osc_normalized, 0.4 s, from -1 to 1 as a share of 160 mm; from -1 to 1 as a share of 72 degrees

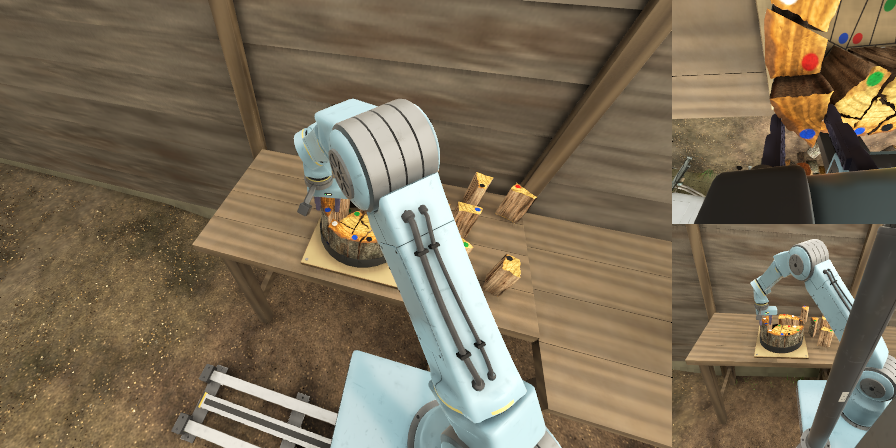R 490 384 166, 0 0 -100, 17 -99 0, 39. Base. Camera 13 205 733, 59 17 -79, 27 -96 0

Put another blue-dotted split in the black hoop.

[0.004, 0.012, -0.193, 0.000, 0.000, 0.000, 0.19, 0.000, 0.000, 0.000]
